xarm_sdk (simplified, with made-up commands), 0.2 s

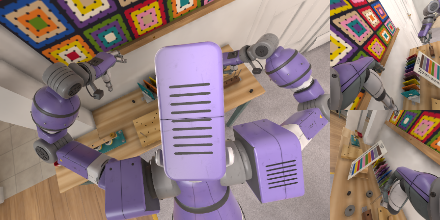R 455 -227 190, 2 7 -100, 49 87 7, 0, tips 17 37 106, 19 53 108, 7 44 65, -10 41 57. L 441 197 406, 17 0 -98, -81 58 -14, 96, tips 15 12 123, 21 -106 124, 4 -106 125, -13 -107 122. Base. Camera 59 5 926, 36 8 -93, -19 -97 -16
right.set_servo_cartesian([454.7, -227.4, 190.4, 176.1, -1.0, 150.8])
right.set_gripper_position(0)
right.move_thumb(17.3, 36.7, 105.8)
right.move_index(18.9, 52.9, 108.1)
right.move_middle(6.8, 43.8, 64.5)
right.move_ring(-9.7, 41.4, 57.0)
left.set_servo_cartesian([440.6, 197.5, 406.3, -171.9, 5.8, -124.7])
left.set_gripper_position(850)
left.move_thumb(15.1, 12.0, 123.1)
left.move_index(21.1, -105.7, 124.2)
left.move_middle(4.0, -106.2, 125.3)
left.move_ring(-12.5, -106.9, 121.5)
base.move(0.0, 0.0, 0.0)

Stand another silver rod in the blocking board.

right.set_servo_cartesian([439.8, -182.1, 215.0, 176.1, -2.6, 153.1])
right.move_thumb(18.4, 44.7, 102.7)
right.move_index(20.1, 46.9, 104.5)
right.move_middle(6.8, 43.8, 62.8)
right.move_ring(-9.7, 41.8, 56.3)
left.set_servo_cartesian([440.6, 197.5, 406.3, -171.8, 5.7, -124.7])
